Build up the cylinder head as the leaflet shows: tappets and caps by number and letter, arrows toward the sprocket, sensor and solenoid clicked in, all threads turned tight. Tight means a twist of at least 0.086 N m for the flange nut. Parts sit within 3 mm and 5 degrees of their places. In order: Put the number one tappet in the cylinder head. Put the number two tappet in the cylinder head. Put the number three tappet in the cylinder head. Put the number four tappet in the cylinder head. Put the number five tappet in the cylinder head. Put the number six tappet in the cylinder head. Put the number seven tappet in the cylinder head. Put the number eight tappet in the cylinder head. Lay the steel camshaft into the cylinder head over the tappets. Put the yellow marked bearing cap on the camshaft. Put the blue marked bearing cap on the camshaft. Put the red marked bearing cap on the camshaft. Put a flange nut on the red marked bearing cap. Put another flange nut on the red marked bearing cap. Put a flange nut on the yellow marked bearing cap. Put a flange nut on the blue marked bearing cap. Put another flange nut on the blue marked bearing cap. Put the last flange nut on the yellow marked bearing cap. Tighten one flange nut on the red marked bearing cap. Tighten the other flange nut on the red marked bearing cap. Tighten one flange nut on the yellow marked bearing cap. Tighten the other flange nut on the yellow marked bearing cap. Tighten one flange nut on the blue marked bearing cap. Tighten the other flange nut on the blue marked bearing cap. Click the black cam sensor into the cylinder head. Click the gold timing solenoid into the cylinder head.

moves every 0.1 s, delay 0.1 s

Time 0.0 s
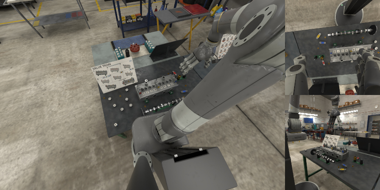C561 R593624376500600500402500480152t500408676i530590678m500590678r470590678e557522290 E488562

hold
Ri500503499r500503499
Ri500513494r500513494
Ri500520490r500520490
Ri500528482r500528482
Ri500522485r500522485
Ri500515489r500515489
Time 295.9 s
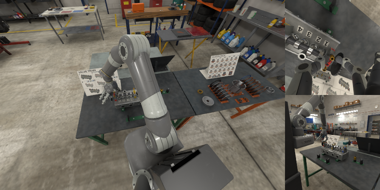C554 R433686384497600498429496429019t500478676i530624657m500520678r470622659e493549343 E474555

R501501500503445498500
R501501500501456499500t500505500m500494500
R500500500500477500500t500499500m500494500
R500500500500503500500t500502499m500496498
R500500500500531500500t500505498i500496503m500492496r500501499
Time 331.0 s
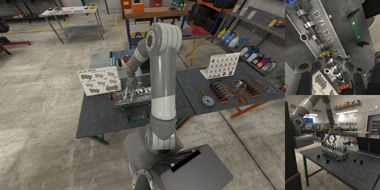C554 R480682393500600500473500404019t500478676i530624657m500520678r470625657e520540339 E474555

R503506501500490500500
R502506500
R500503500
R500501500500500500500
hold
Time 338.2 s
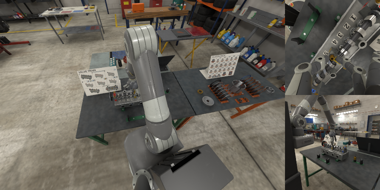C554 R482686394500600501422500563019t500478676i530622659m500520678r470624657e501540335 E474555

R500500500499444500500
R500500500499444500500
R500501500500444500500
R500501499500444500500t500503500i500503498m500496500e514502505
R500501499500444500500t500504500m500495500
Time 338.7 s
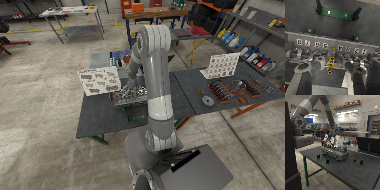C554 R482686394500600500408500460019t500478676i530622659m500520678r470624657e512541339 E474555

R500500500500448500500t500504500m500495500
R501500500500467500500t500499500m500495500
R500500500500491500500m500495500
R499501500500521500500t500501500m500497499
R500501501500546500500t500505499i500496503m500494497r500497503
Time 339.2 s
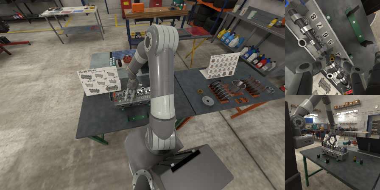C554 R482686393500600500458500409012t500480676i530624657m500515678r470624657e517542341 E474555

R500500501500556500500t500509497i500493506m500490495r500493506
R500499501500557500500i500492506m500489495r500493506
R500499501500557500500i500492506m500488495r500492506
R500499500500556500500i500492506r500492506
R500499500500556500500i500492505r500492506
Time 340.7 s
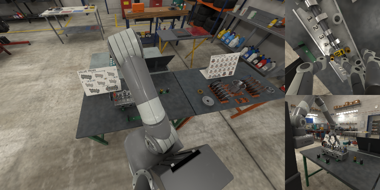C554 R482687394500600500547500588009t500482676i530596676m500514678r470597675e487542330 E474555

R501500499500556500500
R500500499500556500500
R500499499500556499500
R500499499500556499500
R500499499501556500500
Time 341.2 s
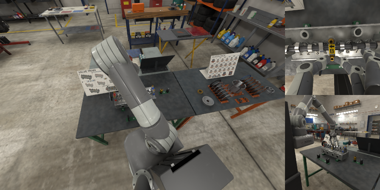C554 R482687394500600500600500499009t500482676i530595676m500514678r470594676e474547325 E474555

R500500499501556500500
R500500499500552500500t500506498m500492497
R500499500500533500500t500502499m500497499
R500499500500513500500t500499500m500501500
Rt500498500m500502500
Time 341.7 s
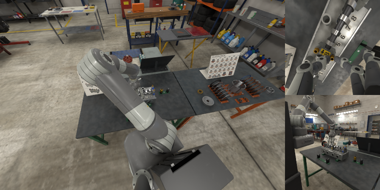C554 R482687394500600500558501418009t500482676i530595676m500514678r470594676e462554321 E474555

Rt500496500m500503500
hold
Rt500498500i500505497m500503500r500506498
R500500500500496500500i500517491r500518491
R500500500500475500500i500517491m500502500r500520489
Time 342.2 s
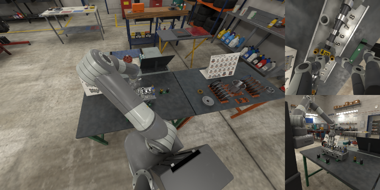C554 R482687394500600500556501417017t500478676i530596676m500518678r470595676e462554321 E474555

R501499500500453500500i500516490r500518488
R502499501500444500500i500512491m500501500r500514489
R501499501500442500500i500510492r500510492
R499499500500442500500i500509493r500507495
R499499500500443500500
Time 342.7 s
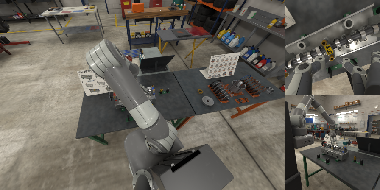C554 R482686394500600500599500485019t500478676i530619662m500520678r470621660e472547325 E474555

R500500501500443500500i500503497
R500500501500443500500
R500500500500442500500i500503498
R500499500500442500500i500504496
R500499500500443500500i500503497
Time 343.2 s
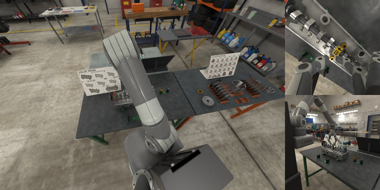C554 R482686394500600500556500583019t500478676i530622660m500520678r470624657e486542329 E474555

R500500500500443500500i500501499
R500500500500443500500
R500500500499443500500
R500500500499442500500
R500500500500442500500
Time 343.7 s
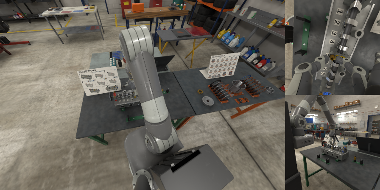C554 R482686394500600500450500587019t500478676i530625657m500520678r470624657e498540334 E474555

R500500499500443500500
R500500499500443500500
R500500500500443500500
R500500500500443500500t500505500m500496500
R500500499500443500500m500495500
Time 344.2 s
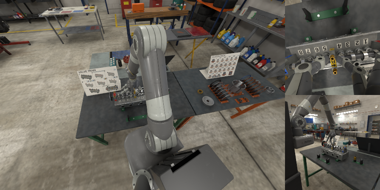C554 R482686394500600500400500492019t500478676i530625657m500520678r470624657e509540338 E474555

R500501499500442500500t500505500m500495500e515502506
R500501500500443500500t500502500m500495500
R500501500500446500500t500502499m500497499
R500501500500464500500t500505498i500496503m500493497r500498502
R501501500500488500500t500508497i500493506m500490495r500493506
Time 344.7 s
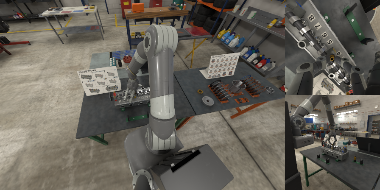C554 R482687394500600500462500407011t500481676i530625657m500515679r470624657e518542341 E474555

R500500500500519500500t500508497i500493506m500489495r500492506
R499500500500545500500t500508497i500492506r500492507
R499500500500556500500i500492506r500492506
R500500500500558500500i500492506r500492505
R500500500500558500500i500492505r500492505
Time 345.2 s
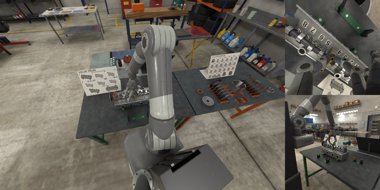C554 R482687394500600500426500432008t500483676i530614665m500514677r470615665e514541340 E474555

R500500500500557500500i500492505r500492505
R500500501500557500500i500492505r500492505
R500499501500558500500i500492505r500492505
R500499500500558500500i500492504r500494503
R500500500500557500500
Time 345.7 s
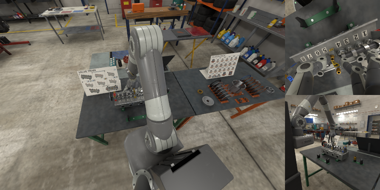C554 R482687394500600500407500538008t500483676i530603673m500514677r470602673e504540336 E474555

R500500500500558500500
R501500500500558500500i500497501r500497501
R501500500500557500500e478502491
R501499500500558500500r500496501
R501499500500558500500
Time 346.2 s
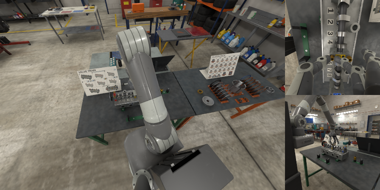C554 R482687394500600500493500600008t500483676i530596676m500514677r470597675e493541332 E474555

R501500500501557500500
R501500500501557500500
R501500500500558500500
R501500499500558500500
R501499499500557500500
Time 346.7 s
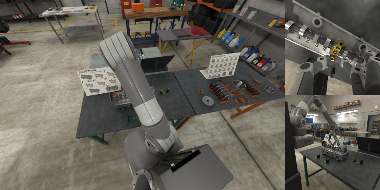C554 R482687394500600500587500549008t500483676i530595676m500514677r470594676e481544328 E474555

R500499499500557500500
R500500499500558500500
R500500499500558500500
R500500499500555500500t500506498m500492497
R500500500500537500500t500502499m500497499
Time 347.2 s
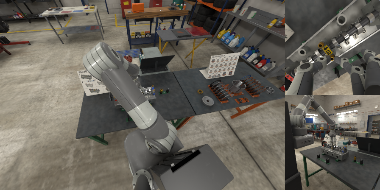C554 R482687394499600500582501442008t500483676i530595676m500514677r470594676e467551323 E474555

R500499500500517499500t500499500m500501500
Rt500498500m500502500
R500500499500501500500t500497500m500503500
Rt500497500
R501500500i500502499m500502500r500502499
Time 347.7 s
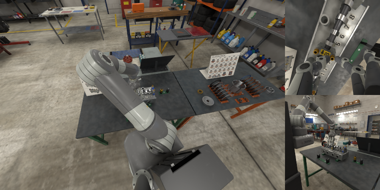C554 R482687394500600501555500416013t500480676i530595676m500516678r470594676e462554320 E474555

Ri500507497r500507497
Ri500518490m500502500r500515492
R500500500500488500500i500520488r500521488
R500499500500465500500i500518488r500519488
R501499500500449500500i500513490r500515489
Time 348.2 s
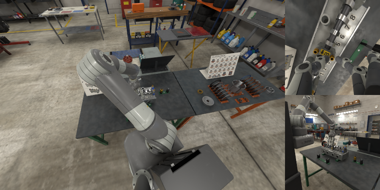C554 R482687394500600501561500421018t500478676i530610668m500519678r470608669e463553321 E474555

R501499501500444500500i500508493r500509493
R500499501500443500500i500505496r500506495
R499499500500443500500i500503498
R500499500500443500500
R500500500500444500500
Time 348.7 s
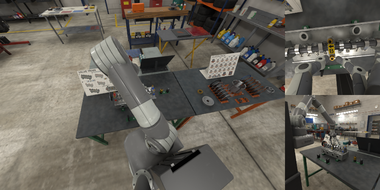C554 R482687394500600501599500515018t500478676i530625657m500520678r470624658e477545326 E474555

R500500501500444500500
R500500501500443500500
R500499500500443500500
R500500500500444500500
R499500500500444500500
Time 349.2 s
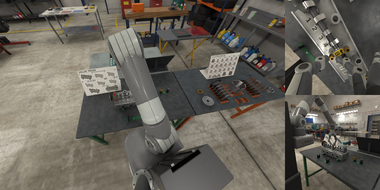C554 R482687394500600501531499595018t500478676i530624657m500520678r470624657e489541331 E474555

R499500500500444500500
R500500500500444499500
R500500499500443499500
R500500499499443500500
R500500500499444500500
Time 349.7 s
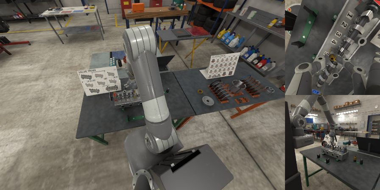C554 R482687394500600501429500570018t500478676i530624657m500520678r470624657e500540335 E474555

R500500500500444500500e515500506
R500500499500443500500
R500500499500443500500t500505500m500495500
R501500500500444500500
R501501500500444500500t500505500
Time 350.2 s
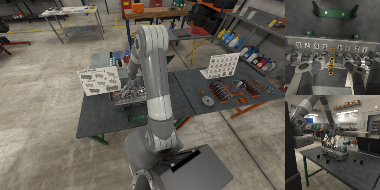C554 R482687394500600500405500468017t500479676i530624657m500519678r470624657e510541338 E474555

R500501500500443500500t500499500m500499500
R500501500500454500500t500503499m500496498r500499501
R500501500500476500500t500506498i500497503m500492497r500494505
R500501499500503500500t500508497i500492507m500489496r500493506
R499500499500533500500i500491508r500492506
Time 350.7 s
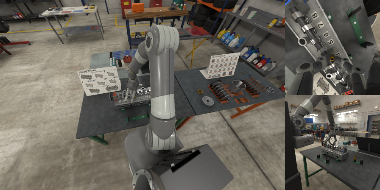C554 R482687394500600500464500407010t500482676i530624658m500515677r470623658e518542342 E474555

R499500500500552500500t500507497i500491507m500489496r500492506
R499500500500557500500i500492506m500490496r500492506
R500500500500557500500i500493505r500492505
R500500500500557501500i500493505r500492505
R500500501500557501500r500492505
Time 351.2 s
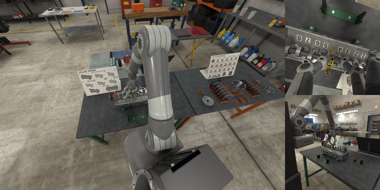C554 R482687394500600500405500469008t500483675i530611668m500514677r470611668e510541339 E474555

R500500501500557500500r500492505e478500492
R500500501500557500500i500500499r500492505
R500499500500556500500i500501499r500493504
R501499500500556500500
R501500501500557500500i500495503r500498501
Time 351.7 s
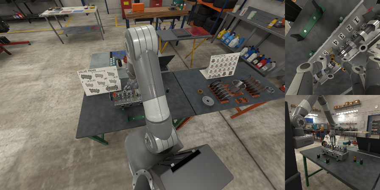C554 R482687394500600500430500571008t500483675i530606671m500514677r470599675e500540335 E474555

R501500500500557500500
R501500500500557500500
R501500500500557500500
R501499500500556500500
R501500500500556500500
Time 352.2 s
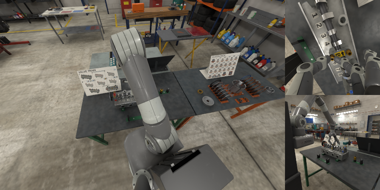C554 R482687394500600500533500594008t500483675i530602674m500514677r470597676e489542331 E474555

R501500500500557500500
R501499499500557500500
R501500499500556500500e473509490
R500500499500556500500
R500500499500557499500
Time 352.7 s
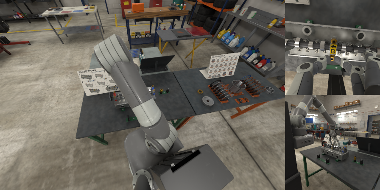C554 R482687394499600500599501513008t500482675i530602674m500514677r470597676e476546326 E474555

R500500499500557499500
R500500499500556500500
R500499499500546500500t500504498m500495498
R500499500500525500500t500501500m500499500
R500500500500508500500t500499500m500501500
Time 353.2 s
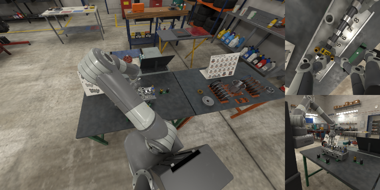C554 R482687394500600500561500421008t500482675i530602674m500514677r470597676e462554321 E474555

Rt500497500m500503500
Rt500497500
hold
Ri500505497m500502500r500506497
R501500500500489500500t500499500i500513492m500502500r500516491
R501499500500466500500i500517488r500516490
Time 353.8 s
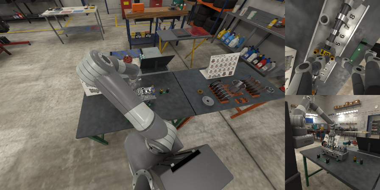C554 R482687394500600500555500417015t500479676i530602673m500517677r470598675e461555321 E474555

R501499500500449500500t500499500i500515489m500502500r500513491
R501499500500444500500i500509492r500506495
R500499500500443500500i500509493r500508494
R499499501500443500500i500505496r500507494
R500499501500443500500i500505496r500507495
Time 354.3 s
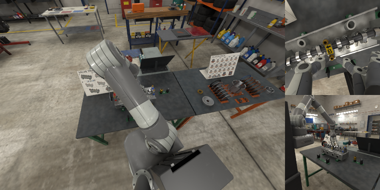C554 R482687394500600500600500492019t500478676i530619662m500520678r470612667e473547325 E474555

R500499501500444500500i500503497r500507494
R500500500500444500500r500508493
R500500500500444500500i500502498
R500500500500444500500
R500500500499444500500i500504496
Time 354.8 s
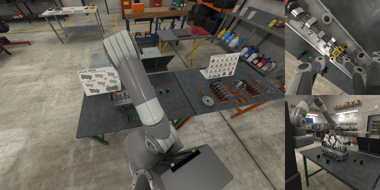C554 R482687394500600501552499585019t500478676i530622660m500520678r470623658e486543330 E474555

R500500500499443500500
R499500500500444500500
R500500499500444500500i500503498
R500500499500444500500
R500500500499444500500
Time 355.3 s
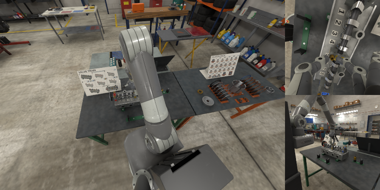C554 R482687394500600501447500585019t500478676i530622659m500520678r470625657e497541334 E474555

R500500500499444500500
R500500500500444500500
R500500499500444500500
R500500499500444500500t500505500m500496501
R500500500500443500500
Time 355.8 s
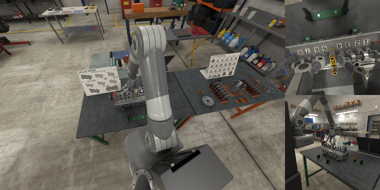C554 R482687394500600500400500491019t500478676i530625657m500520678r470625657e508541338 E474555

R501501500500443500500t500505500m500496500
R501501500500444500500t500501500m500494500e516503506
R500501500500454500500m500498499
R499500500500476500500t500504499i500498502m500494498r500498502
R500500500500504500500t500507497i500493506m500491496r500493506
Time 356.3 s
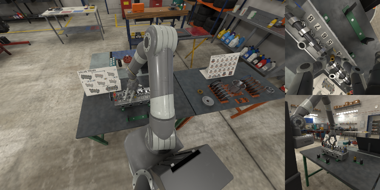C554 R482687394500600501458501409011t500481676i530625657m500516679r470625657e517542341 E474555

R500500500500533500500t500509497m500489496
R500500500500551500500i500492506r500492506
R499500500500557500500i500492506r500492506
R499500500500557501500i500492506r500492506
R500500500500557501500i500492505m500489496r500492505
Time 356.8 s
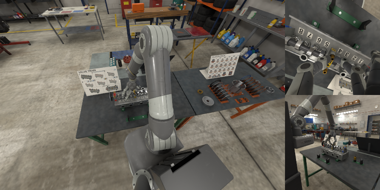C554 R482687394500600500413500451008t500483676i530615664m500514678r470616664e512541339 E474555

R500500500500557500500i500492505r500492505
R500500501499556500500i500492505r500492505
R500500501500556500500i500492505r500492505
R500500500500557500500i500492505r500492505
R500500500500557500500
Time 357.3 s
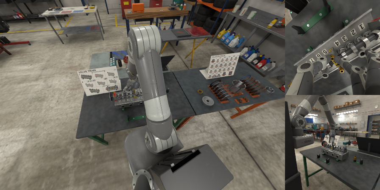C554 R482687394500600500417500555008t500483676i530604672m500514678r470604672e502541336 E474555

R500500501500556500500e478502492
R501500500500556500500
R501500500500556500500
R501500500500557500500
R501500500500557500500
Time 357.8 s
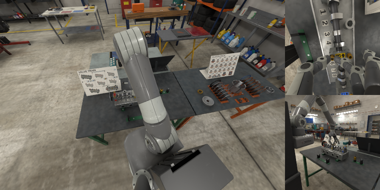C554 R482687394500600500512500599008t500483676i530598675m500514678r470598675e491542332 E474555

R501500500500556500500
R501500500500556500500
R501500500500557500500
R501500499500557499500
R501500499500556499500
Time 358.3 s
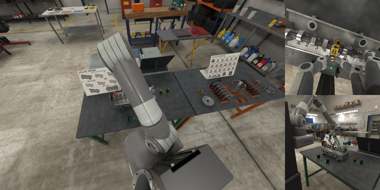C554 R482687394499600500594501534008t500483676i530598676m500514678r470598675e479545328 E474555

R500500499500556500500
R500500499500556500500
R500500499500556500500
R500500499500546499500t500505498m500494498
R500500499500525499500t500501500m500499500
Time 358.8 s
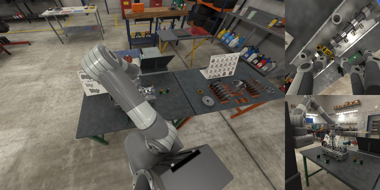C554 R482687394499600500573500432008t500483676i530598676m500514678r470598675e465552322 E474555

R500500500500508500500t500499500m500501500
Rt500497500m500503500
Rt500496500m500504500
hold
Ri500505497m500503500r500505497
